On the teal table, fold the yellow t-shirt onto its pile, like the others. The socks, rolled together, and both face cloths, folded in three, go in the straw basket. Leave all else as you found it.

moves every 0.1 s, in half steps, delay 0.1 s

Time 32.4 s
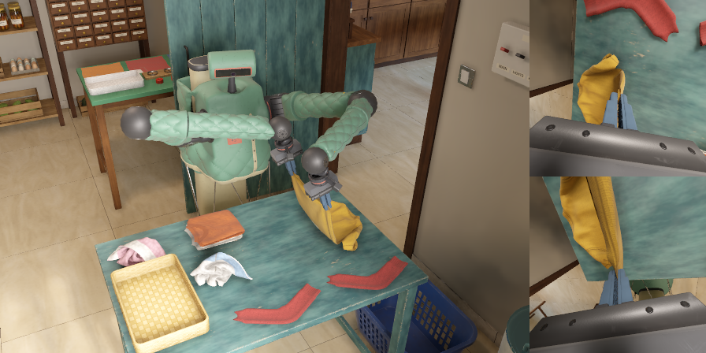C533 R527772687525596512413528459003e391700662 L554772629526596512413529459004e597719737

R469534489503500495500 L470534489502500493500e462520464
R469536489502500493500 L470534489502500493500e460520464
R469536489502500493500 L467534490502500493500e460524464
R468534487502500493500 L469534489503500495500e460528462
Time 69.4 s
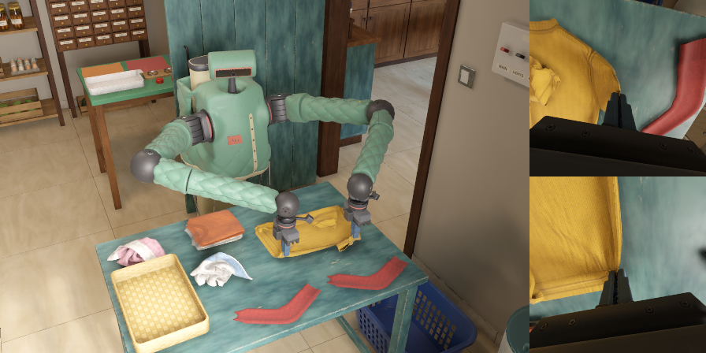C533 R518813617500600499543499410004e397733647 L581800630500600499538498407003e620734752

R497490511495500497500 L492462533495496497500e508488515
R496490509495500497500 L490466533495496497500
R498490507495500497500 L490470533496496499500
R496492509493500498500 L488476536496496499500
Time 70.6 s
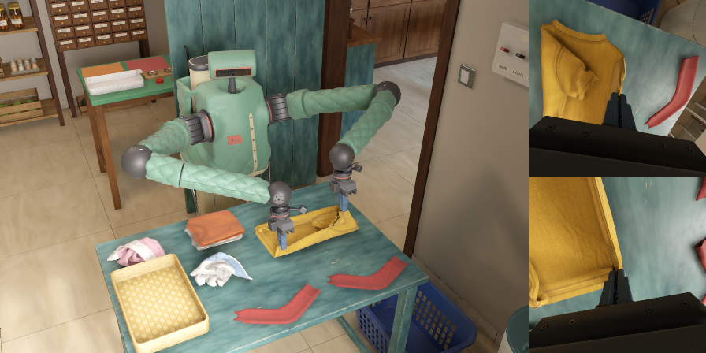C533 R516810622508598484543482411004e389730649 L573788651509598484543482412003e629723771

R498498511492500494500 L483506539491500496500
R497498511491500496500 L482510537491500496500e507502513
R497500511491500496500 L482512537493500496500
R497500511491500496500 L482512537491500496500
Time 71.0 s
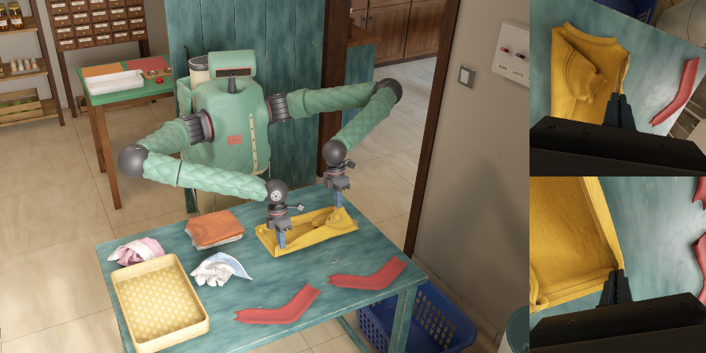C533 R515810624511597479542476413004e386730650 L569790658512597478543475413003e631723775

R496500509490500494500 L484514537491500496500
R497500511491500496500 L486518536491500496500
R496502509493500496500e502500500 L485520532493500496500
R496502509493498496500e502502500 L485524532493500496500
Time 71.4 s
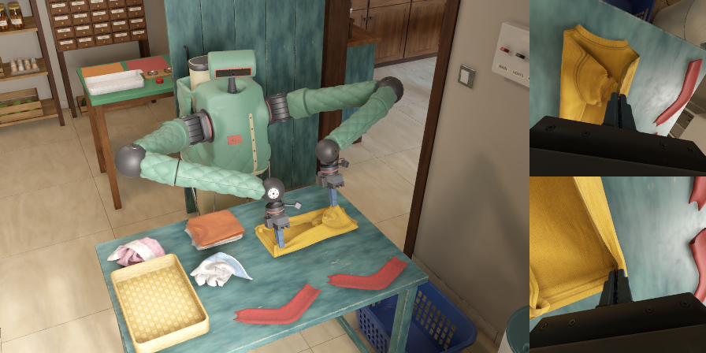C533 R515811626514595473541469414004e384730650 L566794665515595472542469415003e633723780

R496502507493498496500 L485528532493500496500
R496502509493500496500 L487532530493500496500e504512499
R496504509493500496500 L488532526493500496500
R498504507493500498500 L489530523493500498500
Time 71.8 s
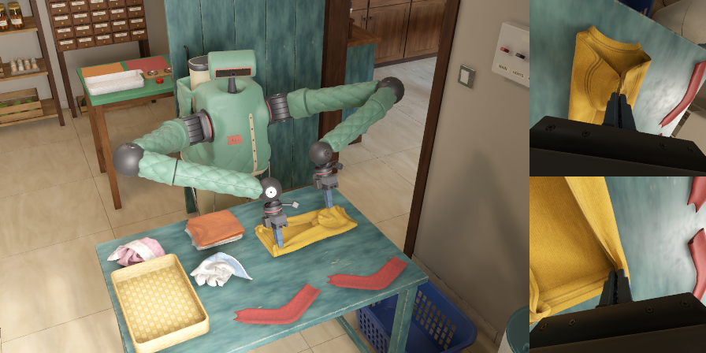C533 R514812627517593468541463416004e382730651 L563801671518593467541463417003e635724782

R498504507495500497500 L493530520495500497500
R499502506496500499500 L496526516
R497502505496500499500 L495522512498500499500
R499500504 L496516509496500499500
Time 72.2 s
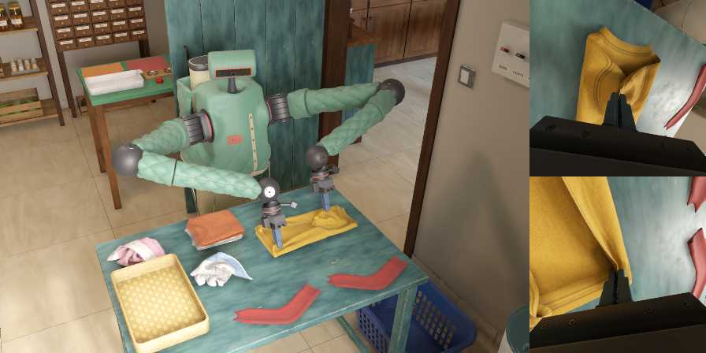C533 R513813628519591464540459418004e381730651 L561808674520591465540460418003e636727782

R497500505 L496514509
R499500504500500498500 L498510507
L499506504
L500502502
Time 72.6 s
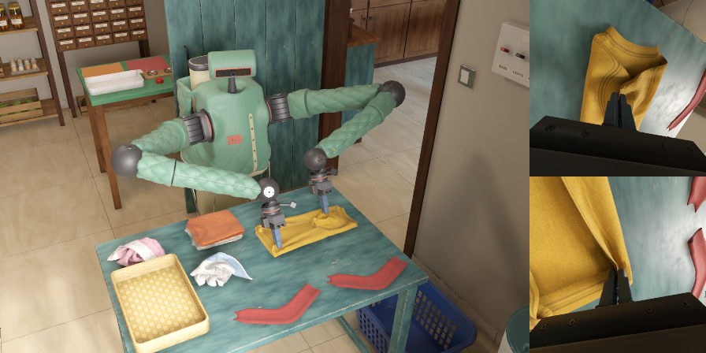C533 R513814628520591464540459418004e380731651 L561810675520591463540458418003e637728782

hold
hold
hold
R498498507 L500500500
R495498512 L502502500
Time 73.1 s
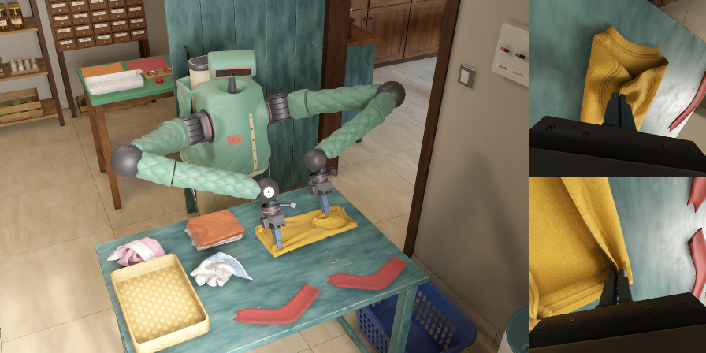C533 R513814628520591464540459418004e380731651 L561811675520591463540458418003e637729782

R493498514 L501504498498500499500
R493498514498502500510 L501504498498500499512
R494496510 L500500500e496502491
R496494509500500500524 L499496504500500500524
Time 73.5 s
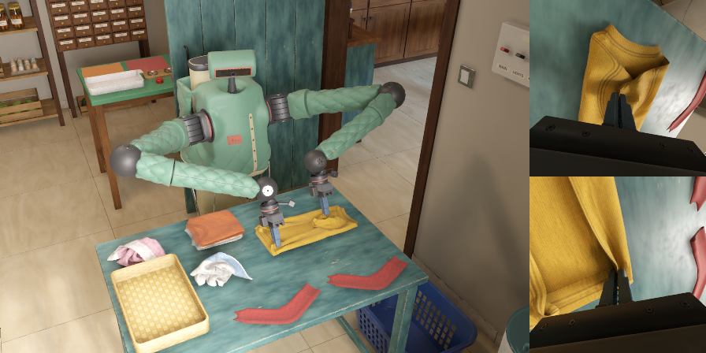C533 R512814631520591463539458418014e379731651 L561812675520590463540457419013e636729781

R496492509 L498492509
R493492514500500500507 L495492512500500500504
R489494521 L492490516
R486494528500500500503e498498500 L491488521500500500504
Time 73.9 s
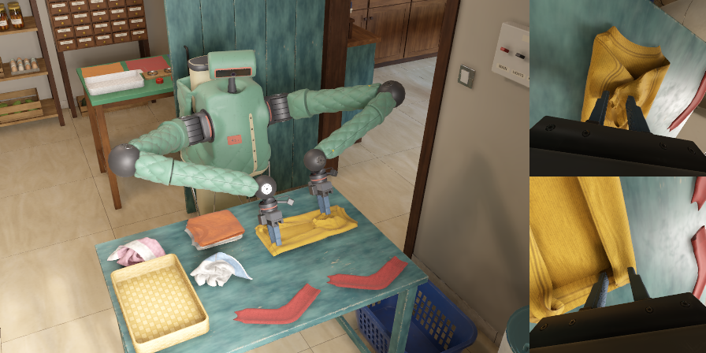C533 R511813633520591463539458418035e378731652 L560811676520591463540458419031e636728782

R484490535 L489480523
R486484536 L491474523
R490486527500498502500 L496478516502502500500
R496484516501496504500 L501484506504504501500
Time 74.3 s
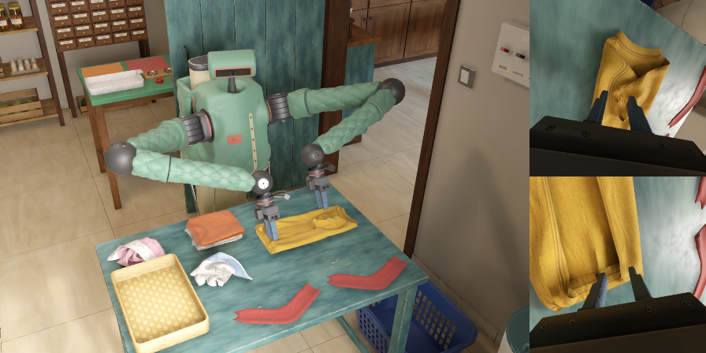C533 R507811640520591463540458418038e374729653 L558807681520591463539458418035e637726784

R501482512504492507500 L506484499506506501500
R504478516504488507500 L509480496508508500500
R505472519504486509500 L511476495510512500500
R506468523504484509500 L514474497513516501503
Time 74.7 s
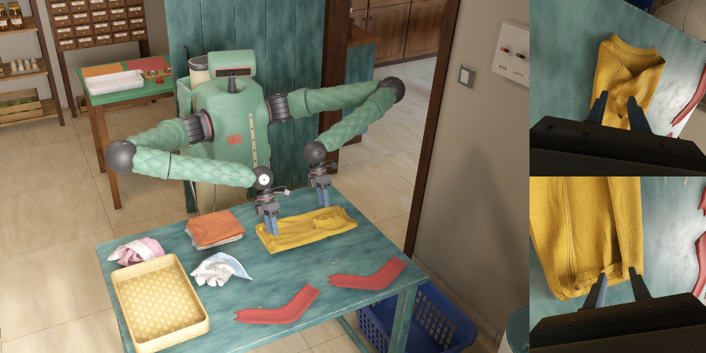C533 R508807642518593467548463421038e375727653 L560804679518593467534463414035e637725785

R511468526505482511500e525478500 L514474497513518501500
R513470526505482511503 L515478494513518501500e495494495
R516474525504482509500 L515480492512518499500e494496491
R517478527504480509500 L515480492512518499500
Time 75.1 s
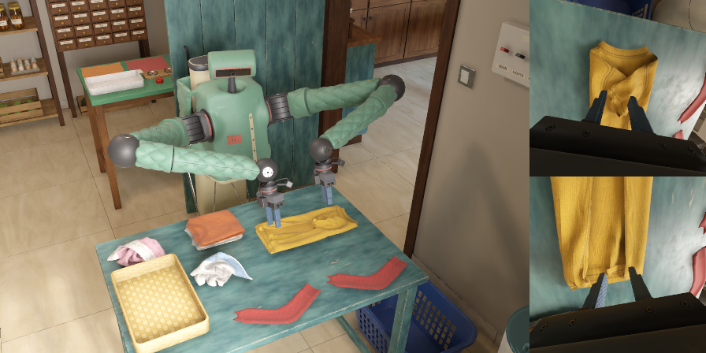C533 R510802646515595471559468426038e378723654 L563800678514595473524470408038e637723787

R517482527504480509500 L517484492512520499500
R519482528504480509500 L518486491513522501500
R524486529502478508500 L519492493513522501500
R528488530502478508500 L518494491510522500500
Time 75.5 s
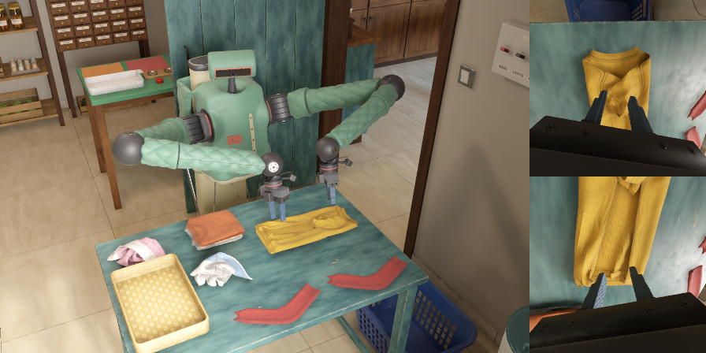C533 R514799653512596477573475436041e385720654 L567797676510598481508480402038e637724786

R533490533502478508500 L520496491510524500500
R538490538502476508500e558492492 L522498488511526502500e499512486
R543492541502476508500e562490493 L526498487511528502500
R547492542501476506500e566492494 L527496485511530502503
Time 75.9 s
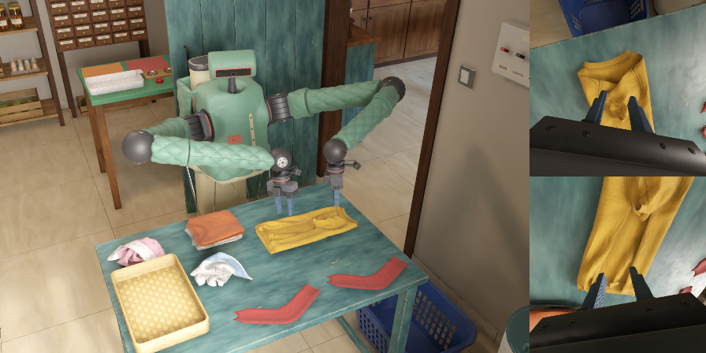C533 R522797660510597480584481449041e394717653 L572797673506599487490488401038e637725785

R552492543501474506500 L529498485511532502500
R554492544501474506500 L529498485511532502500
R556492544499474506500 L529498485511532502500
R556494544499474506500 L529496485509532502500
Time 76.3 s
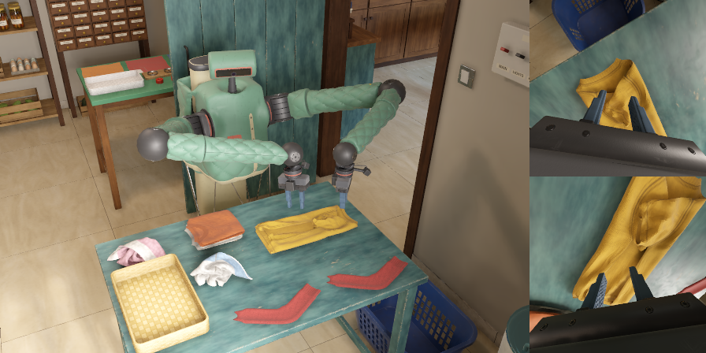C533 R532796667509598482592484463041e404715653 L577797670503600493470495405041e637728784

R556494544501474506500e576500500 L525496486509532502500
R554494542501476506500 L524496488507532502500
R551494539501476506500 L519496487507530502500e495514479
R550494537501476504500 L518496489507528502500e495514479
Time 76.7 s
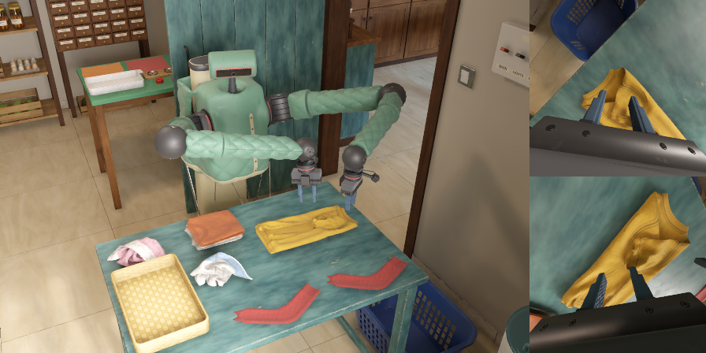C533 R544796676508598484598489481041e419714653 L583797667500600499448499414041e637731782

R549496533501474504500 L512496491505526503500e495514479
R544498530501476504500 L511498493505524503500e496514483
R542498527501476504500 L507498496505522503500
R537498524501476504500 L504500499503522503500
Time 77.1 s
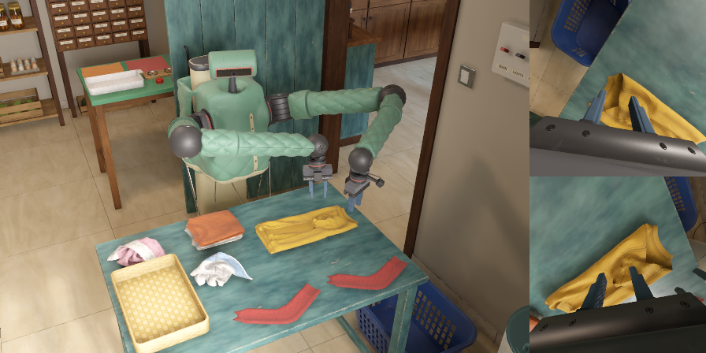C533 R556796684507599486600493501041e434714655 L587797665498600504432501427041e637732780

R534500521501478504500 L501504498503520503500
R534504521501478504500 L503506497502520501500
R533510519501478504500 L503508497502520501500
R531512517501478504500 L504510499502518501500
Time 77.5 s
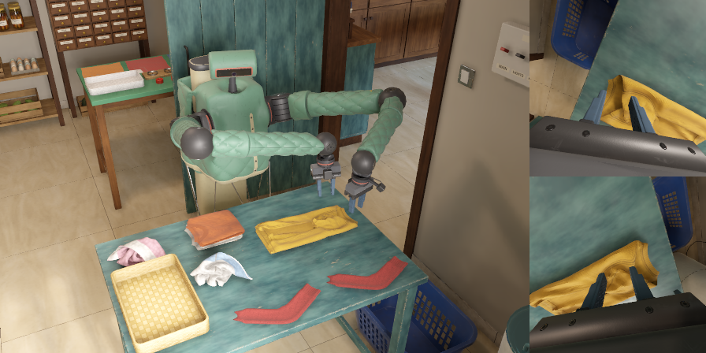C533 R563797688505599488599497517041e443717655 L588799664496600506422501438041e637735778

R529514516500480502500e542522502 L502512500503518503500
R527516516502480501500e539524501 L502514500501518504500
R527518516502478501500 L500514500500516502500
R526520512500480502500 L500514500500514502500
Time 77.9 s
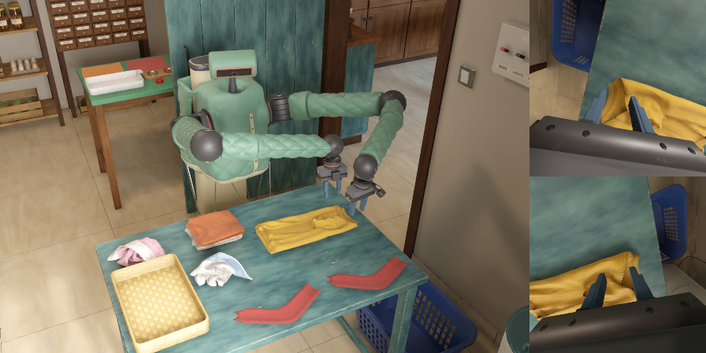C533 R570801691505599490595498532041e450720656 L589802664495600508415500448041e637738778

R523518509500482502500 L498514500500512502500
R518516508500484502500 L500512500500510500500
R512510505500488502500 L498506500500508500500
R505506503 L496502501
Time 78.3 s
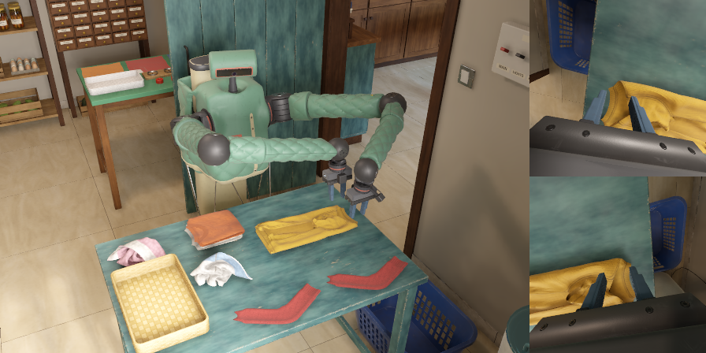C533 R574805692504600491591500542041e454723656 L589805664495599509411500454041e638739777

R500500502500498500500 L496498501500502500500e495504489
hold
L498496500
R499498502
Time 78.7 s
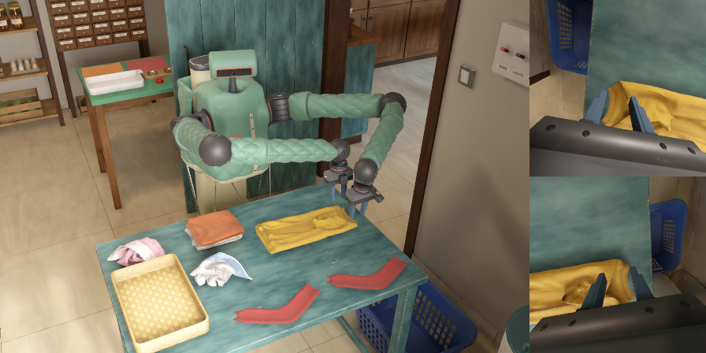C533 R574805693504600491590500543041e456724656 L589806664495599509410499456041e637739777

hold
R498498500
R496496499 L496496501
R494498499 L494496499
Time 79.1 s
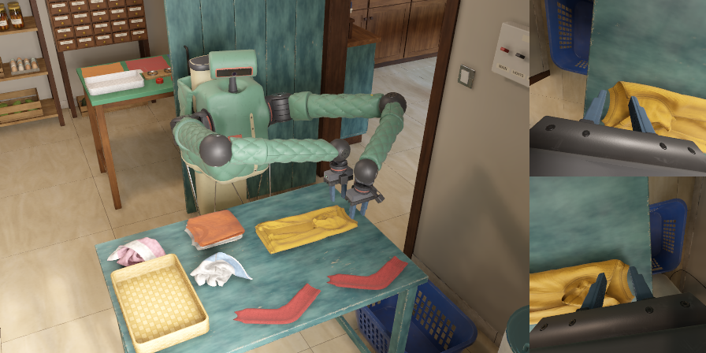C533 R575806693504600491590500543041e456724656 L589806664495599509410499456041e637739777

R496498499
hold
R498496500
hold
R498500500 L498500500
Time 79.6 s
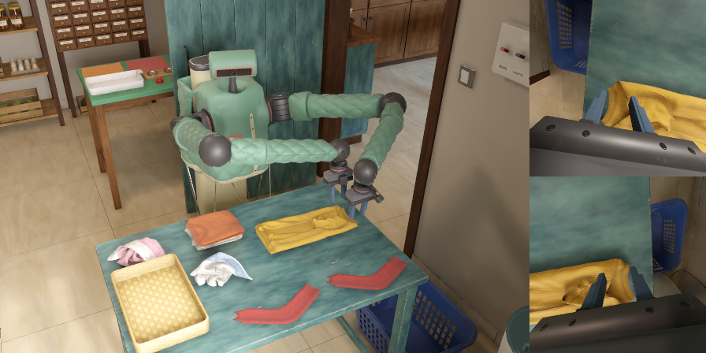C533 R574806692504600491590500543041e455724656 L589806664495599509410499456041e637739777

R498504500 L498504500
R499512502 L500512500
R499516502 L500516500
R500520502 L500520500
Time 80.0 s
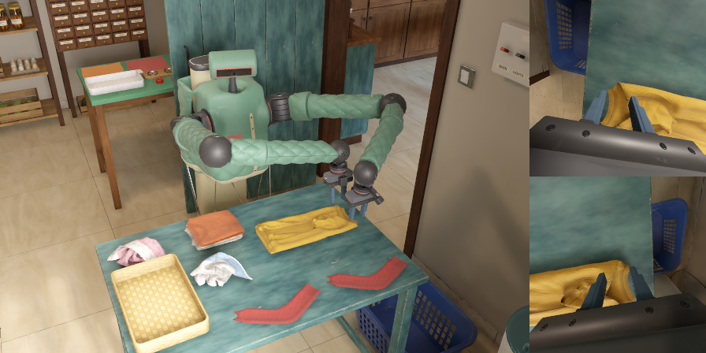C533 R574808692504600491590500543041e456725656 L589809664495599509410499456041e638741776

R500522502 L500520500
R500522502 L502522500
R500520500 L502520500e497516488
R500518500 L500518500e498514490
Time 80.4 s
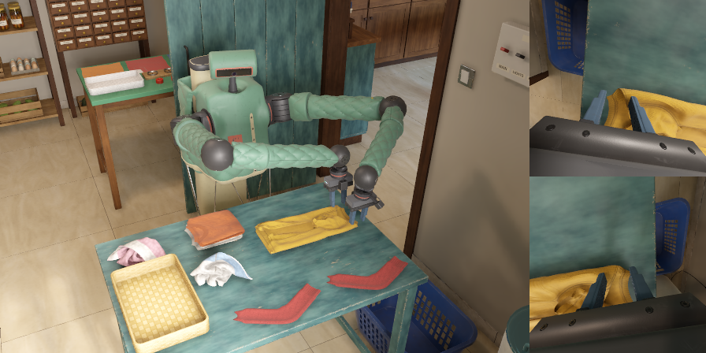C533 R575813693504600491590500543041e457727656 L590813663495599509410499456041e638743776

R498514500 L500512500e498514490
R499506502 L499508502e497514488
hold
R498498500
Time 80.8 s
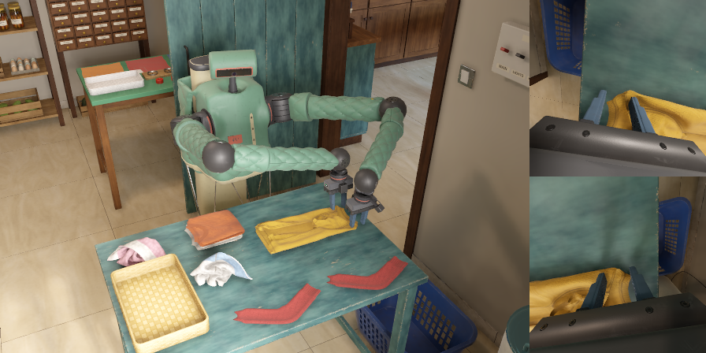C533 R575816693504600491590500543041e458729655 L590816664495599509410499456041e638744776

L498496500
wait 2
R498498500 L498498500
R498500500 L498500500
R498502500 L498502500
R496502501 L496504501
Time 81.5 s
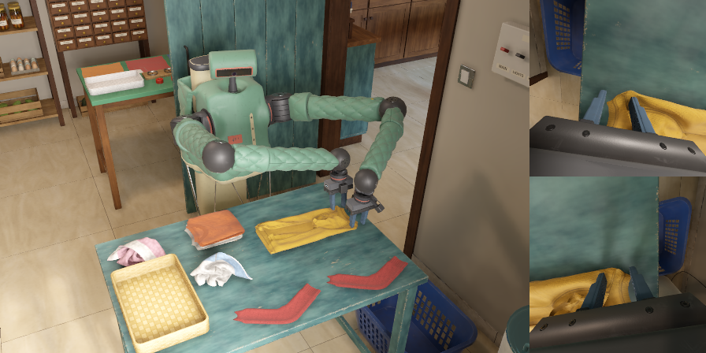C533 R575816692504600491590500543041e458730655 L590816663495599509410499456041e638744776

hold
R498500500500498500493 L498502500500500500494
R496500499 L496502501
R494500499500500500491 L494500499500500500488
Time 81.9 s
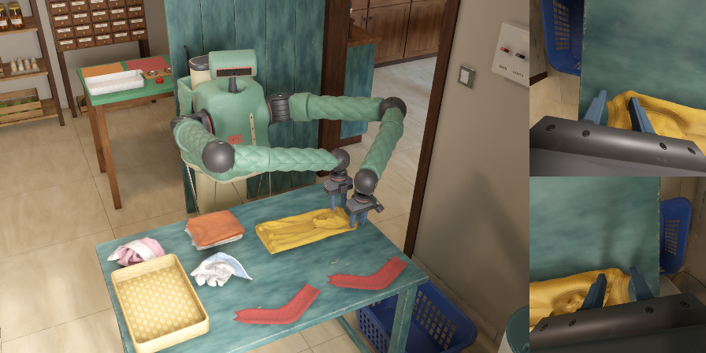C533 R575817693504600491590500544037e458730655 L590817663494599509410499456040e638744776

R491500498 L491500498
R491500498500500498492 L491502498501500498495
R491500498 L491502498
R491502498500500500495 L491502498500500500494
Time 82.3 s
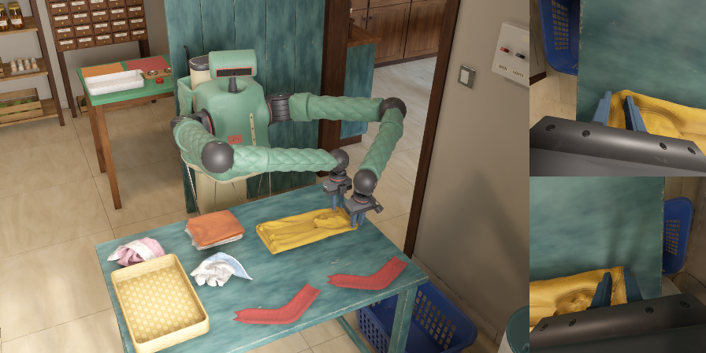C533 R574817692504600491590500544020e457730655 L589817663495599509410499456023e638744775

R493502498 L491502498
R493502498500500500494 L492502500500500500493
R491502496 L491502498
R491500496500500498497 L491502498502500500497
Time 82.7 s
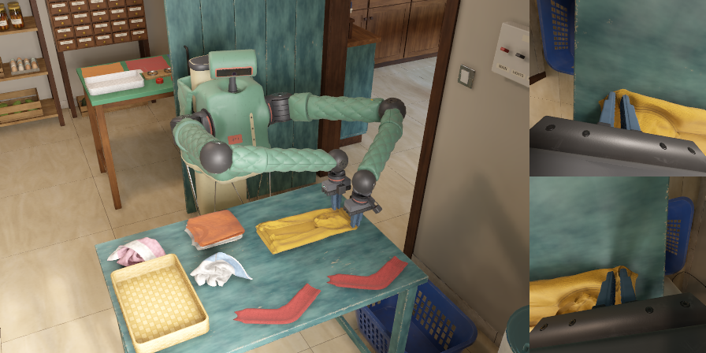C533 R573817692504600491590501544009e456730654 L588817662494599509410499456010e637745774

R491502496 L491502498
R491502496 L491502498500500500495
hold
R494502499 L494502501
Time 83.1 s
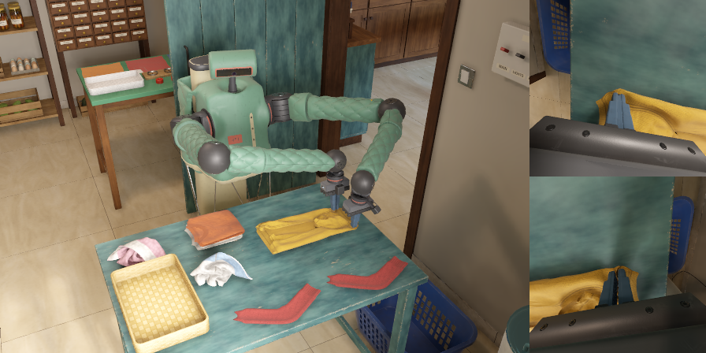C533 R572817691505599491590500544005e454730654 L587817662494599509410499456000e637745773

hold
hold
L496504501
hold
L496502501
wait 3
L496504501
hold
hold
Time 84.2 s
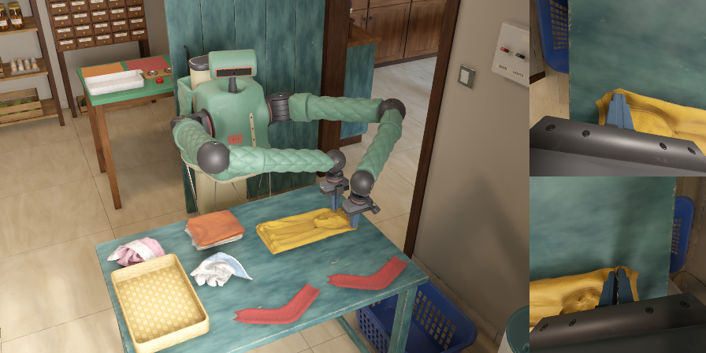C533 R571817691505599491590500544005e454730654 L586817662494599509410499456000e637745773

hold
hold
L497502503
hold
hold
L496504501
hold
hold
hold
L496502501
hold
hold
L497504503
hold
hold
hold
L496502501
hold
hold
L499504502
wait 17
L496502501
hold
L497504503
hold
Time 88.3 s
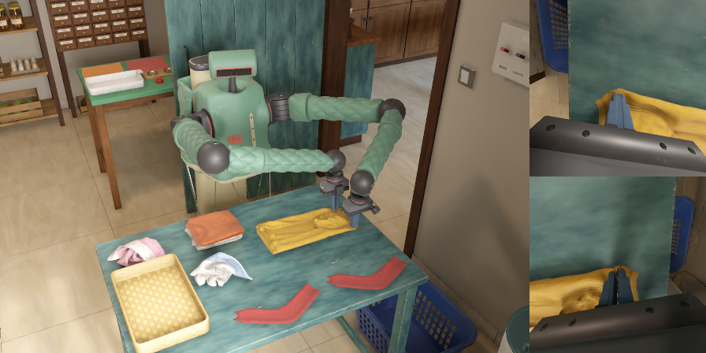C533 R571817691505599491590500544005e454730654 L586817661494599509410499456000e637745773

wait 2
R500498502500500500507 L501498504502500500512
R505494505500500502523 L505494505500500500528
R510486508499500506500 L510488508497500503500
R515480509498502511515 L513482511492500508536
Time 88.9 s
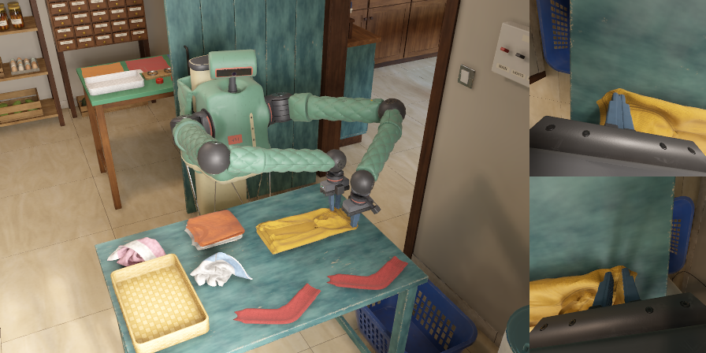C533 R572816691504600491590500544027e455730654 L587816662494599509410499456006e637745774

R517482510497502513500 L515482513488498509500
R513492509498500515500 L511490510490498509500
R505500505 L506500507493500506500
R500506500 L498508500
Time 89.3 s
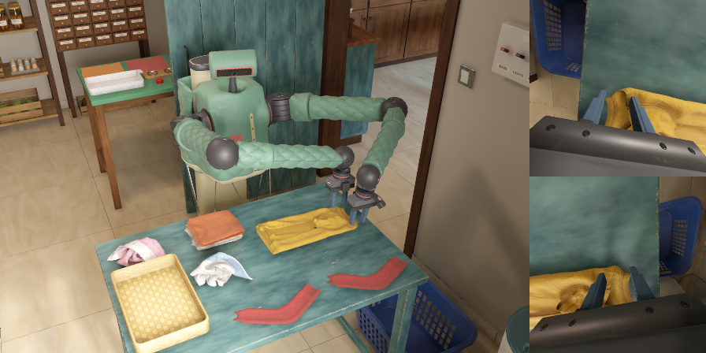C533 R576814693494599489589510543042e463728658 L590814664488599501411490455042e641747781

R495508497 L496508499
R496508499 L496506499
R499504502 L499502502
hold
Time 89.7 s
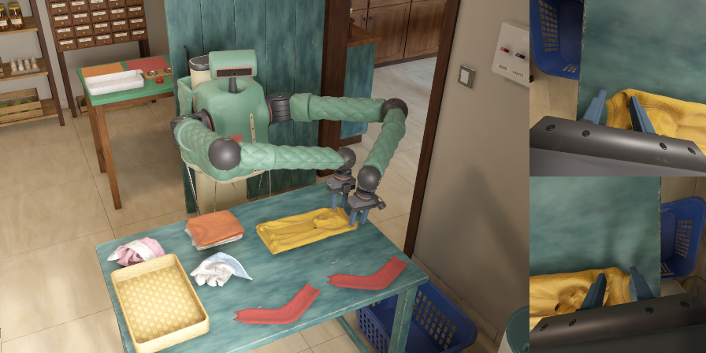C533 R575816692494599490590510543042e463729658 L590816664487599501411489456042e641748781

hold
hold
hold
hold
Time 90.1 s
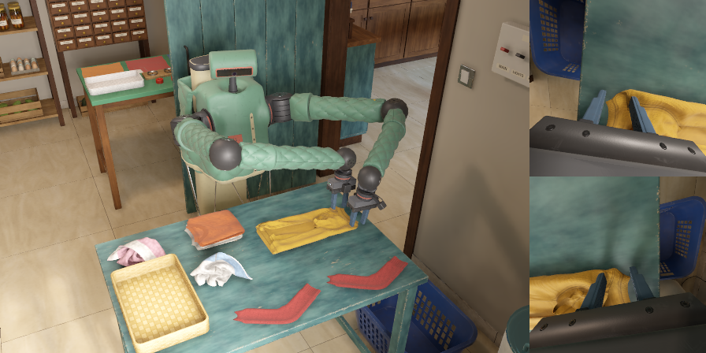C533 R576816693494599489589510543042e464729658 L590816664487599501411489456042e641748782

R498500500 L498498500
R498502500 L498502500
R498504500 L496504501
R496504499 L496504501
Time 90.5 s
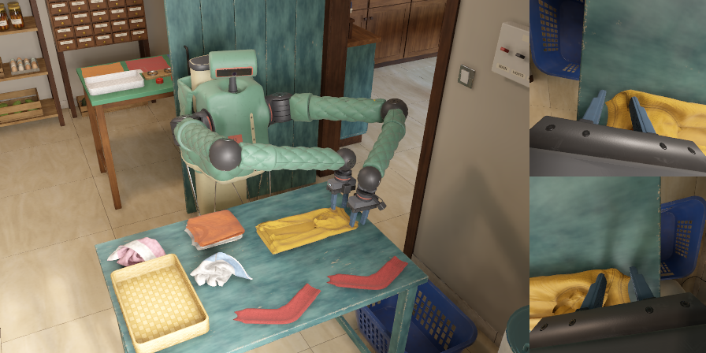C533 R576817693494599489589510543042e464729658 L590817664487599501411489456042e641749782

R496506499 L496504501
L496506501
R496506499499500502490 L496506501500500502494
R493504498499500502490 L494504499
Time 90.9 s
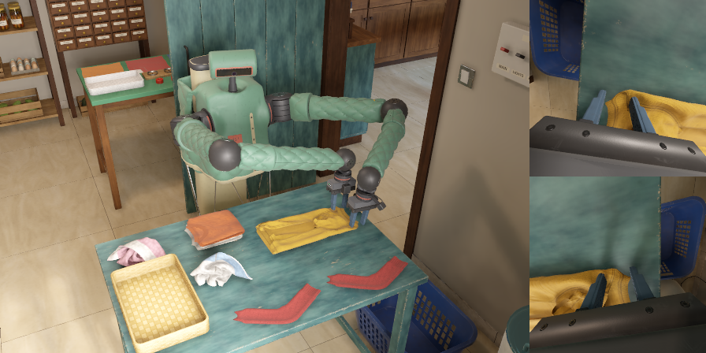C533 R576817693494599490590510543042e463729657 L590817664488599500411489456042e641749781

R491504496499500502490 L491504498500500502488
R486504495 L487504497
R484504494500500500490 L487504497500500500490
R486504495 L486504495500500500490
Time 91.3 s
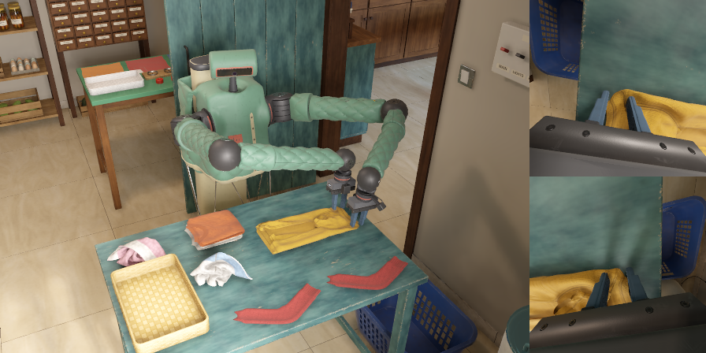C533 R575817692494599490590510543024e462730657 L589817664488599501411489456021e641749780

R488502495499500502490 L489502497500500500496
R489502497 L489502498
R491504498500500502495 L491502498500500502490
R489502498500500500500 L491504498
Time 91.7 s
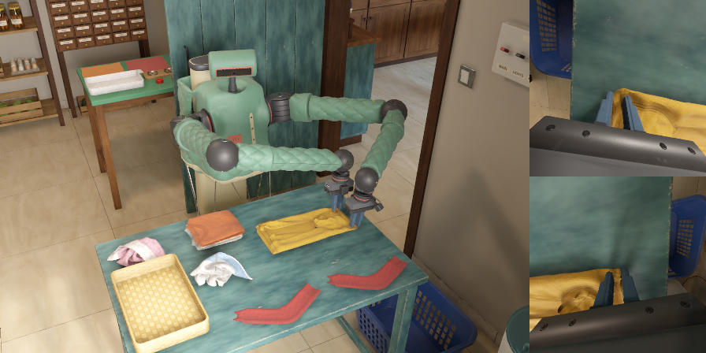C533 R573817691493599489589511543012e462729657 L588817663488599500411489456013e641749780

R489504498500500500496 L491504498500500500494
R489504497 L489504498
R491504498 L491504498
hold
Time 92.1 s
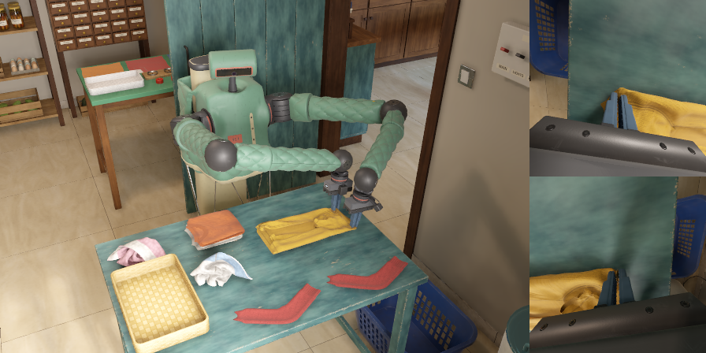C533 R572817690493599489589511543006e460729656 L586817662487599500411489456005e640749779

R494504499 L494504499
hold
L496502499
hold
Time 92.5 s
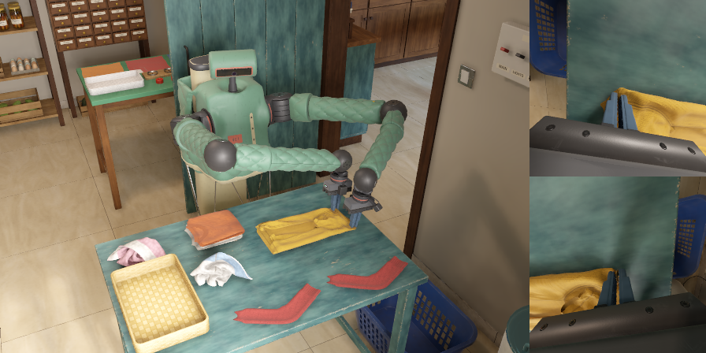C533 R572817690494599489589511544006e460729656 L586817662487599500411489456004e640749779

hold
L496502501
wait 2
R496500501 L496498501
R496494501 L496494501502500500500
R494488499 L496488499501500498495
R494482499501500498500 L494482499
R492476500501500498495 L492474500501500498500
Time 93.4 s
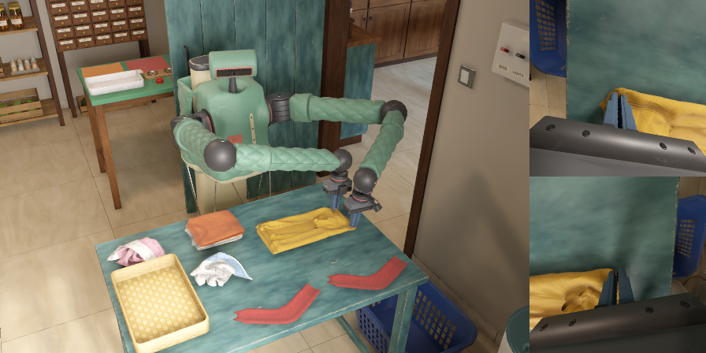C533 R571816690493599489589511543005e459729656 L586816662488599501411489456003e640749778

R492472500501502498500 L492470500501500498500
R489470498501500496500 L489470497501500498500
R491476498 L491476496501500498500
R494486499
